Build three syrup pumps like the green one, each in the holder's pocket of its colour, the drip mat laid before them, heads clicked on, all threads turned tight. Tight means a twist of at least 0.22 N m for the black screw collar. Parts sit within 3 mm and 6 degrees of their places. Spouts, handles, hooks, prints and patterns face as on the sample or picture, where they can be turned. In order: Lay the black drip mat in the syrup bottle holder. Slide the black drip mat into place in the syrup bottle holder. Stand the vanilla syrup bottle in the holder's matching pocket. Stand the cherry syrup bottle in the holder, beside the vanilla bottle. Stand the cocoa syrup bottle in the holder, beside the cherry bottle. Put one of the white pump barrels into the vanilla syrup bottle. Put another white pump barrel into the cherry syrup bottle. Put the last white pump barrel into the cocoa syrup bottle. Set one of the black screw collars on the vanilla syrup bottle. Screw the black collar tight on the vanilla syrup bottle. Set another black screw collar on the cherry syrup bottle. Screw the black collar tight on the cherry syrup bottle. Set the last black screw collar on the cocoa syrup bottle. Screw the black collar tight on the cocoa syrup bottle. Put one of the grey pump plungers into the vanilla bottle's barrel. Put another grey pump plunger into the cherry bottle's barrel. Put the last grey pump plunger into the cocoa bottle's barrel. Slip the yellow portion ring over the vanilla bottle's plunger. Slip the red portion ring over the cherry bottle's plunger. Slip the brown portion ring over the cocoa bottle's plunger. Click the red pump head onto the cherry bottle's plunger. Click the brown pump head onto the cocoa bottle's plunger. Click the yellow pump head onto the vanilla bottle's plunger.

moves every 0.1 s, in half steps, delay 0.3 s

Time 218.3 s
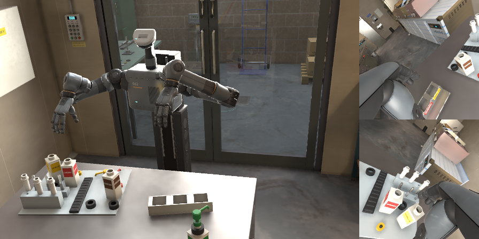C526 R350693653500600500457500410096t517487622i529606624m506607625r482607621e328691747 L472671615500600500542500591096t517513622i529394623m506393625r482393621e548677672

hold
R493498517500502500500
R482492542500506500500
R470490572500512500500
R460492592500514500500
R456496601500516500500
R455498603501516498500e492478618
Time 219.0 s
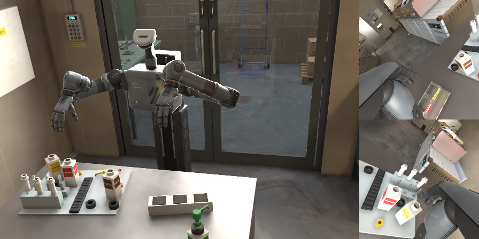C526 R348692659500600500454500411096t517487622i529606623m506607625r482607621e327691750 L472671615499600500542500591096t517513622i529394623m506393625r482393621e548677672

R455498603503516499500
R457498603502516501500
R457500603502516501500e521516600
R455502603503516499500e528510598
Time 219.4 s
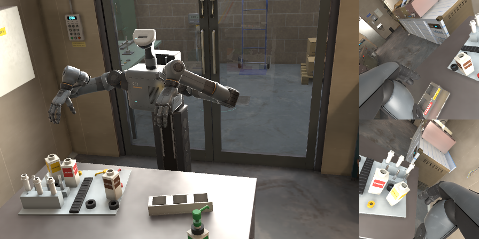C526 R339691681501600499444500417096t517487622i529606623m506607625r482607621e324690772 L472671615499600500542500591096t517513622i529394623m506393625r482393621e548677672

R455500603503516499500e534514594
R455500603502516501500e541520589
R463500584502514501500e538508576
R475500555502510501500e528486557
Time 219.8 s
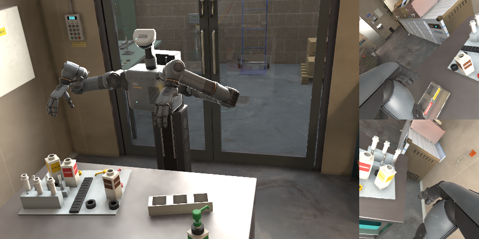C526 R329691702501600500435500424096t517487622i529606623m506607625r482607621e328693794 L472671615499600500542500591096t517513622i529394623m506393625r482393621e548677672

R484500534502506501500e526462558
R487500527500504500500e530444562
R488500528501504498500e534438564
R488500530501506498500e538430559
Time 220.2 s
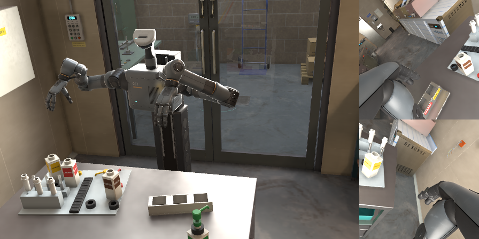C526 R323691718500600500429500430096t517487622i529606623m506607625r482607621e336695810 L472671615500600500542500591096t517513622i529394623m506393625r482393621e548677672

R487500531500506500500
R484500534500506500500e558412559
R476500548500508500500e567420563
R473500560502508501500
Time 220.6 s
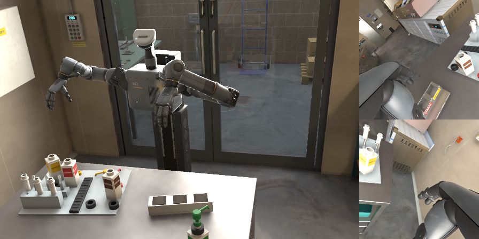C526 R320691724501600500426501432096t517487622i529606623m506607625r482607621e343682823 L472671615500600500542500591096t517513622i529394623m506393625r482393621e548677672

R478498558502508501500
R483500541500506500500
R490502520500504500500
hold
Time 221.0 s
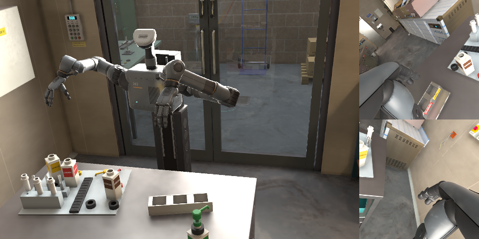C526 R316691734500600500423500436096t517487622i529606623m506607625r482607621e354671833 L472671615499600500542500591096t517513622i529394623m506393625r482393621e548676672

hold
hold
hold
hold
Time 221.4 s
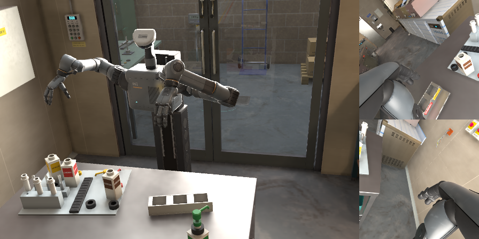C526 R314691738500600500422500438096t517487622i529606623m506607625r482607621e357674836 L472671615500600500542500591096t517513622i529394623m506393625r482393621e548676672

B507500500
B522500500
R498502495 B538500500
B547500500
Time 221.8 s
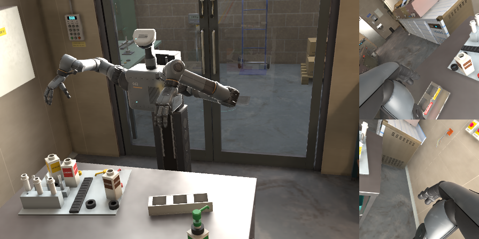C526 R314691738500600500422500438096t517487622i529606623m506607625r482607621e357674836 L472671615500600500542500591096t517513622i529394623m506393625r482393621e548676672

B547500500
B539500500
B524500500
hold
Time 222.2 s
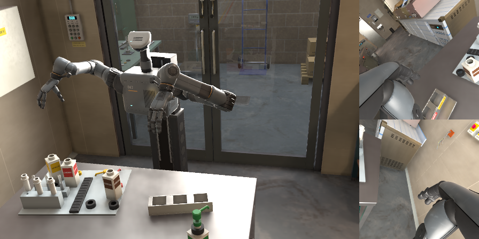C526 R307691723500600500422500438096t517487622i529606623m506607625r482607621e352674824 L465672600500600500542500591096t517513622i529394623m506393625r482393621e542676660

hold
hold
hold
hold
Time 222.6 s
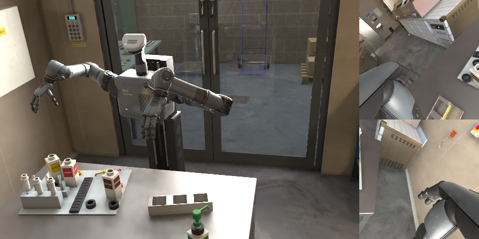C526 R303691715501600500422501438096t517487622i529606623m506607625r482607621e347674813 L461672592500600501542500591096t517513622i529394623m506393625r482393621e537676650

hold
hold
hold
hold
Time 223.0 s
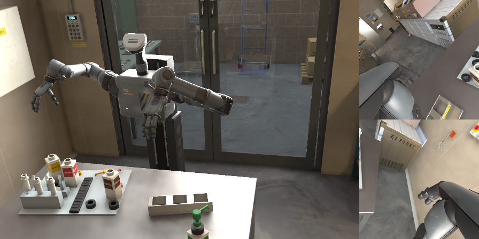C526 R303691715500600500422500438096t517487622i529606623m506607625r482607621e347674814 L461672592500600500542500591096t517513622i529394623m506393625r482393621e538676650

hold
L497502497
L492504494501504503500
L479506489504512506500
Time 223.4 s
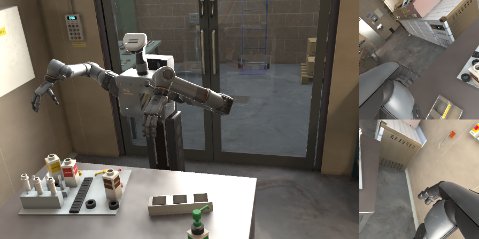C526 R303691716500600500422500438096t517487622i529606623m506607625r482607621e347674814 L462671593500600500542500591096t517513622i529394623m506393625r482393621e538676650

L458512480508520508500e467524469
L434520472509530510500e450534458
L406526472508538512500e434536451
L378528475506546511500
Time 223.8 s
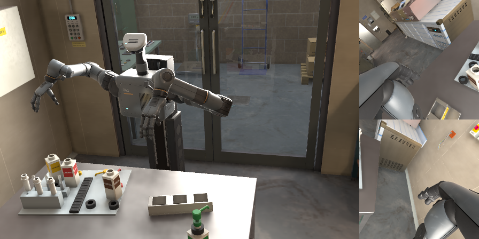C526 R304691716500600500422500438096t517487622i529606623m506607625r482607621e347674813 L458672591497600502548499588096t517513622i529394623m506393625r482393621e536677649

L353526489502552510500
L335524505499556508500
L323522524496558505500e378498456
L321520540493558501500e375490467
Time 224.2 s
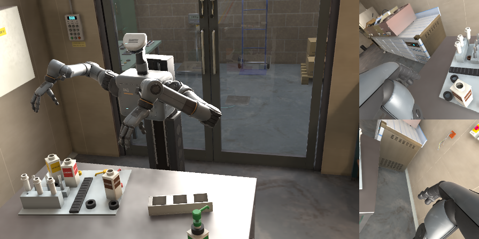C526 R304691715500600500422500438096t517487622i529606623m506607625r482607621e347674814 L436678586492599510572499569096t517513622i529394623m506393625r482393621e522684638

L331518551489554500500e377484479
L351516557486548498500e394476490
L379514556486538496500e412474498
L411508547488530497500e429482503
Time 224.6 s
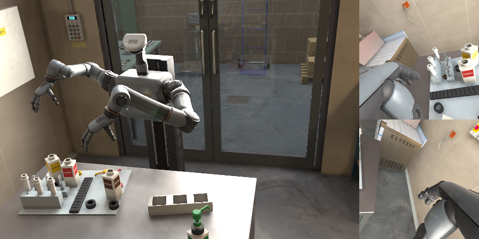C526 R303691715500600500422500438096t517487622i529606623m506607625r482607621e347674813 L399682591495599511594501533096t517513622i529394623m506393625r482393621e496684628

L443506533492520499500e455492505
L474504515496508500500e482492501
L494500504497502501500e497500501
Le502504501
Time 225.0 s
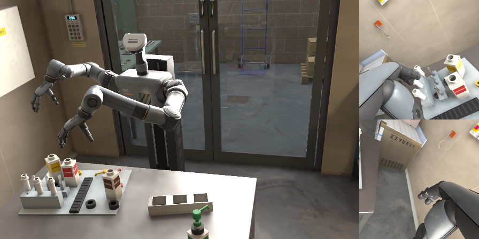C526 R303691716500600500422500438096t517487622i529606623m506607625r482607621e347674814 L375685602500600502600500506096t517513622i529394623m506393625r482393621e475679627

hold
hold
hold
Lr501508501
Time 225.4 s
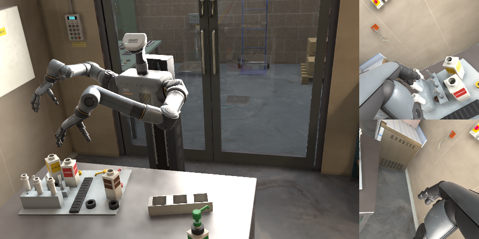C526 R303691716500600500422500438096t517487622i529606623m506607625r482607621e347674814 L373685603500600501600500504096t517513622i529394623m506393625r482393621e473678628

Lr503537497
Lr505562472
Lr504556453
Lr502529451
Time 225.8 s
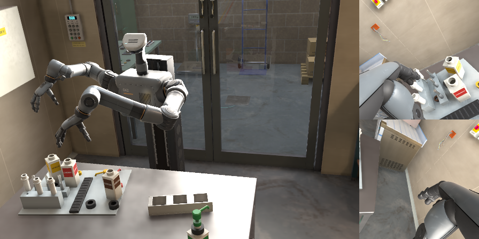C526 R303691716500600500422500438096t517487622i529606623m506607625r482607621e347674814 L373685603500600501600500504096t517513622i529394623m506393625r482398622e473679628

hold
Lr500500490
L500500500r500500496
L499516497t500495501i499505501m500506500r500500498
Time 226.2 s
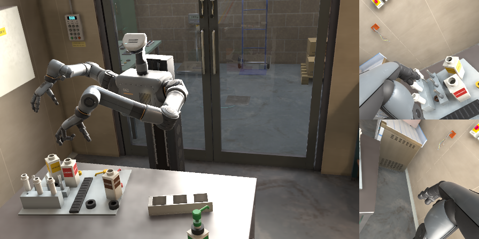C526 R303691716500600500422500438096t517487622i529606623m506607625r482607621e347674814 L373685603500600501600500504096t517513622i529394623m506393625r487460573e473679628

L496542490497504501500t500489502i499511501m500511500
L492570482497506503500t500487502i499511501m500512500
L490592478497504503500t500488501i499512500m500512500
L490606476497502503500i499512500m500512500
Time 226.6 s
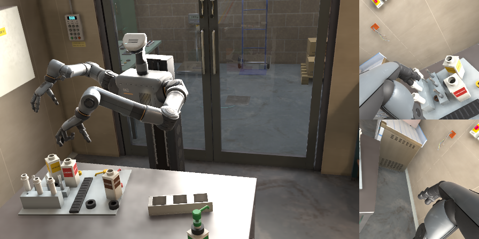C526 R303691716500600500422500438096t517487622i529606623m506607625r482607621e347674814 L373687603500600501600500504096t517511622i529397624m506396625r487460567e473679628

L490608478497502503500i499511500m500512500
L490610478497504503500t500497498i500504500m500505500
L490608478497504503500t500492499i500503500m500504500e498540510
L490602478497504503500t500490500i500506499m500506499r500500499e498532510
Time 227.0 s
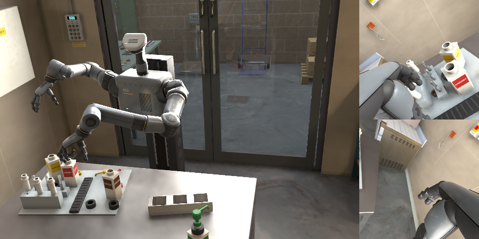C526 R303691716500600500422500438096t517487622i529606623m506607625r482607621e347674814 L371707597498600498600502501067t517497625i527413625m506412625r487460567e474688629

L491594479t500499500i500502500m500502500r500499500e491530511
L495576487497502501500t500498500r500500501
L497552492495504502500r500500501
L498530495
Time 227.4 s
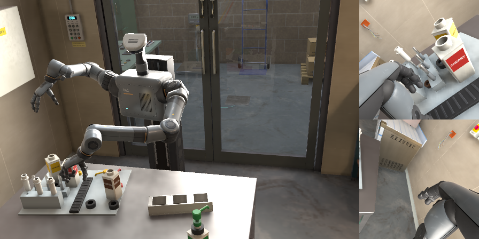C526 R303691716500600500422500438096t517487622i529606623m506607625r482607621e347674814 L368730592496600496600504498053t517489624i527420624m506419624r487460566e474697631

hold
L500502500
hold
hold
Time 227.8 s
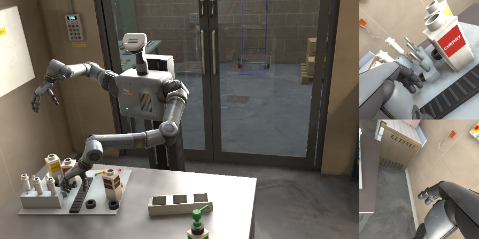C526 R303691716500600500422500438096t517487622i529606623m506607625r482607621e347674814 L367740590495600494600505496054t517489624i527418625m506418625r487460567e472702633

L504506502
L506516500
L504522500
L503522499
L500526500
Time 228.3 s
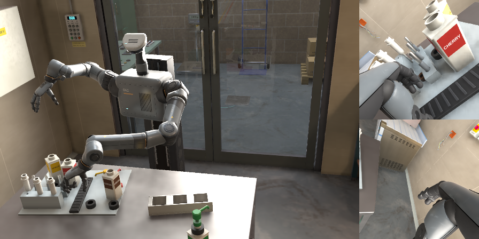C526 R303691716500600500422500438096t517487622i529606623m506607625r482607621e347674814 L367741591495600494600505496054t517489624i527418625m506418625r487460567e472702633

L500530500
L499530502
L499526502
L500514500
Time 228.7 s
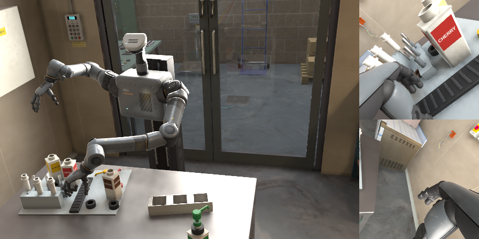C526 R303691716500600500422500438096t517487622i529606623m506607625r482607621e347674814 L368746590495600494600505496054t517489624i527418625m506418625r487460567e473704634

hold
hold
hold
Lt499495500i500505500m500505500
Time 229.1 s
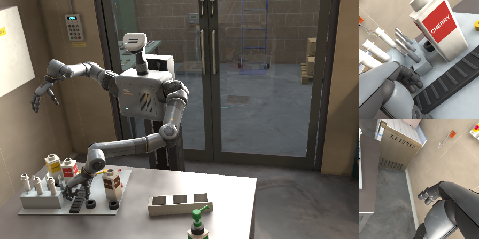C526 R303691716500600500422500438096t517487622i529606623m506607625r482607621e347674814 L368751591495600494600505496054t517489624i527418625m506418625r487460567e472706635

hold
Lt500495500i500505500m500505500
Lt500496500i500505500m500505500
Lt500496500i499505500m500505500
Lt500496500i499505500m500505500
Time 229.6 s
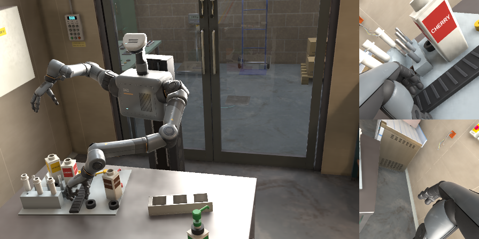C526 R303691716500600500422500438096t517487622i529606623m506607625r482607621e347674814 L368751590495600494600505496046t516485624i526423625m506422625r487460567e472706635

Lt500501500i499506500m500505500
Lt501494499i500503499m500502499r500500499
Lt501482497i499507498m500506498r500500497
Lt502471493i499511497m500510496
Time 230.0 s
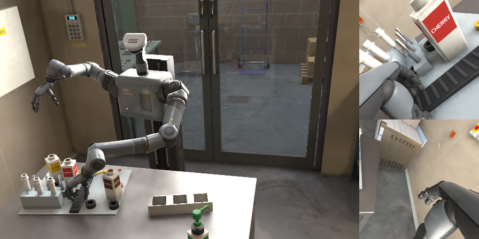C526 R303691716500600500422500438096t517487622i529606623m506607625r482607621e347674814 L368751590495600494600505496039t517483624i526427625m506427625r487460567e472706635

L502490501t503470492i499513497m500512496r500500497
L500470500t503470492i499515496m500514495r500500497
L500448500t503471492r500500497
L500436500499498502500r500500497
L506424500500490500500r500500497
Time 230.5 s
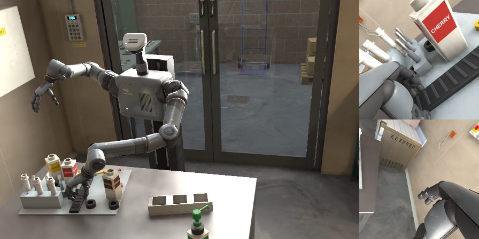C526 R303691716500600500422500438096t517487622i529606623m506607625r482607621e347674814 L368751591495600494600505496036t516481623i526428625m506428624r487460564e472706635

L518410499500480500500
L535404499500470500500m500514496r500499497
L557408498500466500500e560474486
L577424497500466500500e576476490
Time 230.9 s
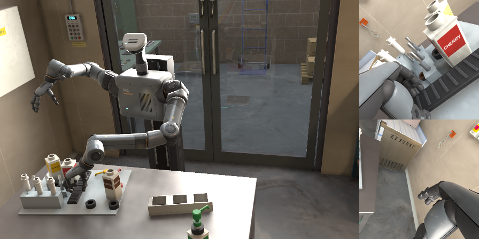C526 R303691716500600500422500438096t517487622i529606623m506607625r482607621e347674814 L369737591495600494600505500036t516481623i526428624m506428624r487460560e474702633

L593440495500466500500t504471492r500499499e583484498
L602458495501468498500
L608472495501470498500
L610484496501472498500
